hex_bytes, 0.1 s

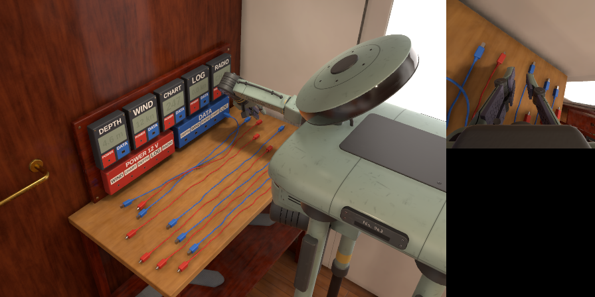R 150 928 1463, 52 75 40, 85 -45 -26, 20. Base. Camera 1832, 0 61 80, 100 0 0

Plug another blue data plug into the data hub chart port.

81186F86F88772B912D4C800800800
